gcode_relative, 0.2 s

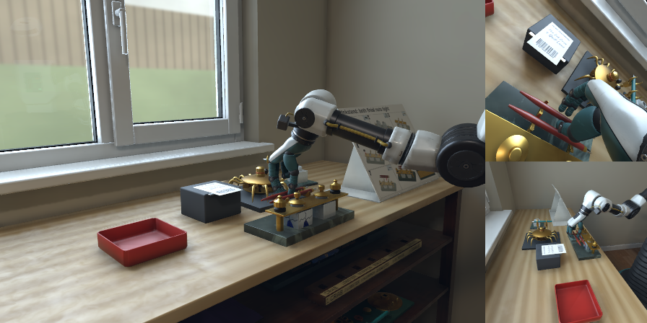R 579 -414 76, -11 6 -99, 87 -47 -12, 14, tips 15 33 125, 23 61 125, 6 62 125, -10 40 66, -22 39 60. Base. Camera 384 495 317, 32 -93 -18, -95 -32 -2

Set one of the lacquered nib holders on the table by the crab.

G91 G1 X0.0 Y0.0 Z0.0 A0.0 B0.0 C0.0 S7.4
M100 (thumb) 0.0 5.5 -0.1
M100 (index) -0.3 -3.4 -0.5
M100 (middle) 0.0 -4.4 -0.5
